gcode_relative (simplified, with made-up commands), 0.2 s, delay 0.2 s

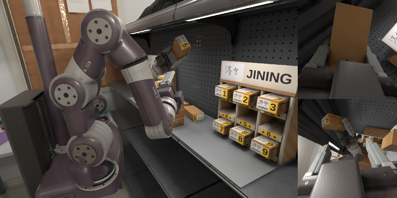R 370 -67 271, 55 78 29, 37 9 -93, 82. L 485 126 379, 66 -50 56, 23 -57 -79, 73. Base. Camera 126 -643 423, 23 92 -31, 96 -26 -6

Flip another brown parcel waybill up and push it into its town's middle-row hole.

T2 G91 G1 X-10.2 Y-32.7 Z-14.9 A12.3 B-3.3 C-8.8 S69.8
